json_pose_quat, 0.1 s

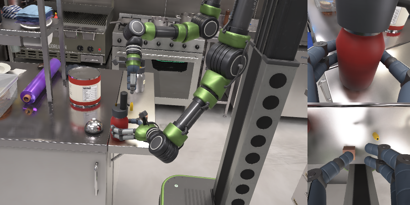R 430 50 133, 0 -1 -100, 15 -99 0, 17, tips 0 -17 144, 12 18 146, -12 16 146. L 450 220 57, 88 -45 -17, -45 -89 0, 57, tips 0 38 145, 12 -36 146, -12 -36 146. Base. Camera 331 1110 652, 0 -88 -48, -99 -5 9
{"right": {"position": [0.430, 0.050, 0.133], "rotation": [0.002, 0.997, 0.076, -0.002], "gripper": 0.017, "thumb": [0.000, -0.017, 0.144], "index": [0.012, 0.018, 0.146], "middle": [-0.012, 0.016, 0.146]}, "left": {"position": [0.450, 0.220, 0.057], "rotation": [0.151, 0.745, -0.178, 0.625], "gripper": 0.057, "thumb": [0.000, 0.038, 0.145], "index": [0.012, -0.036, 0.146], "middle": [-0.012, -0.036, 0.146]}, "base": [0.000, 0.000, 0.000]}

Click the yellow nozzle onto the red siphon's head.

{"right": {"position": [0.432, 0.014, 0.095], "rotation": [0.001, 1.000, -0.009, 0.001], "gripper": 0.020, "thumb": [0.000, -0.019, 0.146], "index": [0.012, 0.018, 0.147], "middle": [-0.012, 0.018, 0.147]}, "left": {"position": [0.450, 0.220, 0.056], "rotation": [0.151, 0.746, -0.178, 0.624], "gripper": 0.042, "thumb": [0.000, 0.012, 0.139], "index": [0.012, -0.015, 0.142], "middle": [-0.012, -0.015, 0.142]}}
